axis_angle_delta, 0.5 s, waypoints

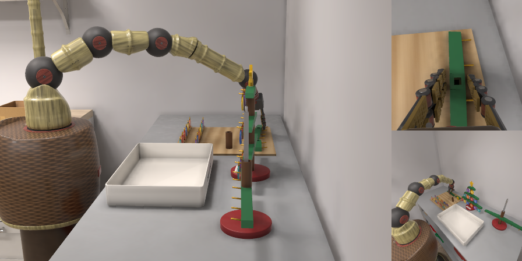R 885 336 889, 25 44 -86, 95 -30 12, 40. Base. Camera 472 -1615 1410, 6 96 -26, 100 -7 -3

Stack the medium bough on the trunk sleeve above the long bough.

position: 0.1 0.1 -0.4; rotation: -0.11 -0.73 -0.67 0.1; gripper: 2.0
base: 0.0 0.0 0.0
